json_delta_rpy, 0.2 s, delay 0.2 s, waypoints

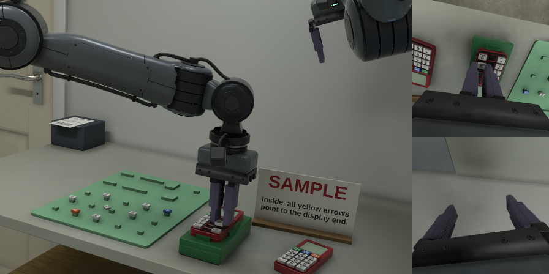R 595 -187 364, 30 -30 -91, -11 93 -34, 94. L 247 -65 70, 0 0 -100, 1 100 0, 14. Base. Camera -502 -337 406, 90 38 -24, 40 -91 8

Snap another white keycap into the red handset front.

{"right": {"position": {"x": -0.3, "y": 0.5, "z": -0.2}}, "left": {"position": {"x": 0.1, "y": -0.2, "z": -9.3}, "rotation": {"roll": 0.0, "pitch": -0.2, "yaw": 0.2}, "grip": 0.10}, "base": {"forward": 0.4, "left": -0.4, "turn_left": 0.0}}
